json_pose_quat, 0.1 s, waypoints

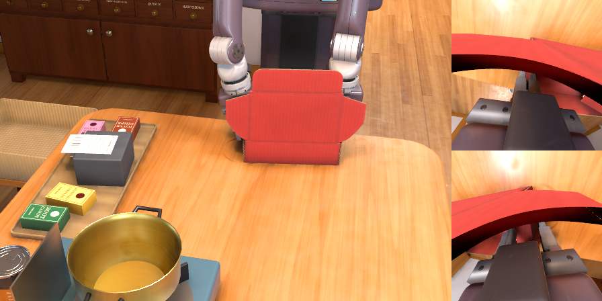R 458 -107 45, -1 25 -97, 5 -97 -26, 48. L 444 103 51, 0 0 -100, 6 -100 0, 8. Base. Camera 1646 -14 789, -82 -11 -56, -13 99 -1
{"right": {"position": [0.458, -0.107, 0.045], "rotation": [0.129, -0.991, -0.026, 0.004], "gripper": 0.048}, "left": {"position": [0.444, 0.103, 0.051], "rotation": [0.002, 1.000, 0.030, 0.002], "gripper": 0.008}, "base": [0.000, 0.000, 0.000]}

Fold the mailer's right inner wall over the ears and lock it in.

{"right": {"position": [0.459, -0.114, 0.035], "rotation": [0.037, -0.999, -0.026, 0.001], "gripper": 0.024}, "left": {"position": [0.444, 0.102, 0.050], "rotation": [0.004, 1.000, 0.029, 0.005], "gripper": 0.000}}
